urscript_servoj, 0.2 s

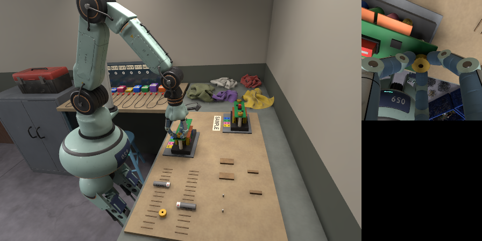R joints 3 12 125 1 36 97, 373 -16 971, 1 0 -100, -18 -98 0, 19, tips 0 -18 146, 15 8 146, -15 9 146. Torso joints 288. Base. Camera 570 -714 1455, -22 84 -50, 97 20 -9
servoj([0.0439, 0.2019, 2.1782, 0.0125, 0.6283, 1.6999])
rq_move(221)
set_thumb([0.000, -0.018, 0.146])
set_index([0.015, 0.008, 0.146])
set_middle([-0.015, 0.009, 0.146])
set_torso([0.288])
set_base([0.000, 0.000, 0.0000])

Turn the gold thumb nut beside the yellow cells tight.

servoj([0.0462, 0.2002, 2.1812, 0.0239, 0.6313, 2.2119])
rq_move(247)
set_thumb([0.000, -0.009, 0.142])
set_index([0.005, 0.003, 0.141])
set_middle([-0.007, -0.001, 0.141])
set_base([0.000, 0.000, 0.0001])
